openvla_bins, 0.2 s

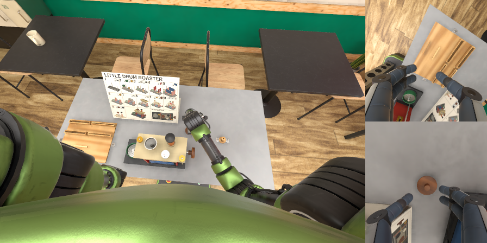R 44 28 899, 0 41 91, 9 91 -40, 52, tips 0 -35 146, 12 34 146, -12 34 147. L -580 98 680, 0 41 91, -32 -86 39, 38, tips 0 28 145, 12 -27 146, -12 -27 146. Base. Camera 896, 0 -41 -91

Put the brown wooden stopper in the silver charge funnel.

128 133 139 128 127 125 91 128 130 128 128 127 128 128 127 128 128 128 128 128 128 128 77 128 128 128 128 128 128 128 128 128 128 128 128
